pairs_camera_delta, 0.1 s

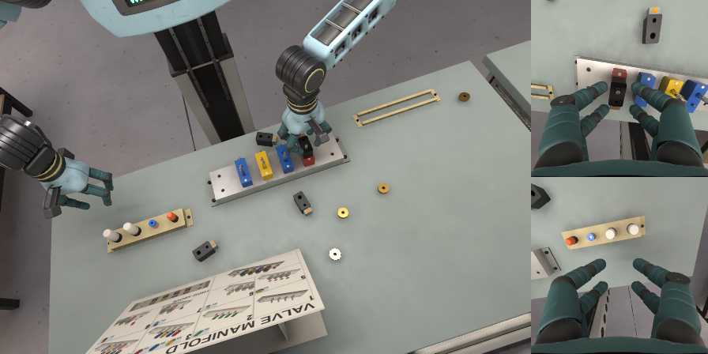R -379 43 702, 14 43 89, -98 17 7, 35, tips 18 -25 131, 19 25 131, -19 25 131, -19 -25 131. L 93 -86 741, 14 45 88, -90 44 -7, 29, tips 19 23 130, 19 -23 131, -19 -23 131, -19 23 131. Base. Camera 763, -14 -43 -89

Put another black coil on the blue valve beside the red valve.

R: position x=+0 y=+0 z=+0 rotation rx=+0.1 ry=-0.1 rz=+0.0 grip=-1 thumb thumb_x=+0 thumb_y=+1 thumb_z=+0 index index_x=+0 index_y=+0 index_z=+0 middle middle_x=+0 middle_y=+0 middle_z=+0 | L: position x=-6 y=+7 z=-29 rotation rx=-3.7 ry=-12.0 rz=-24.6 grip=+2 thumb thumb_x=+0 thumb_y=+1 thumb_z=+0 index index_x=+0 index_y=+0 index_z=+0 middle middle_x=+0 middle_y=+0 middle_z=+0 ring ring_x=+0 ring_y=+1 ring_z=+0 | base forward=+0 left=+0 turn_left=+0.0
